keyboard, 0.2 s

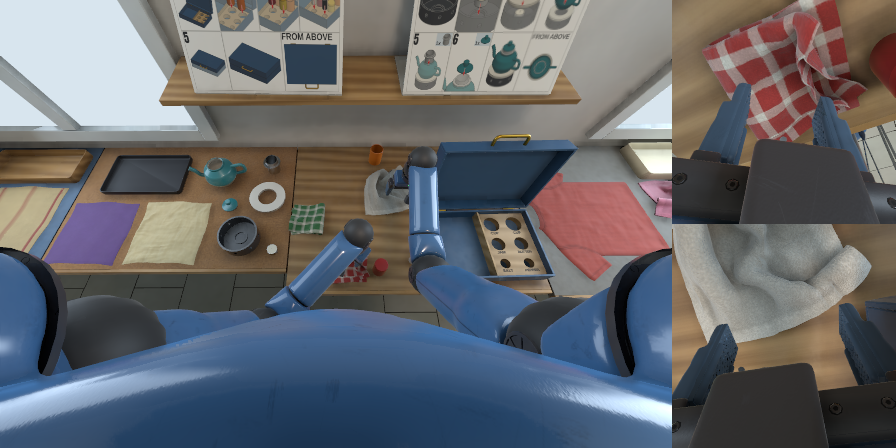R 241 741 515, 0 98 21, 100 0 0, 90. L 48 779 273, -4 100 7, 78 7 -62, 55. Base. Head 0 63. Camera 851, 0 89 45, 100 0 0

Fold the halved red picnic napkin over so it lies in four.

L> a3 e7 l1
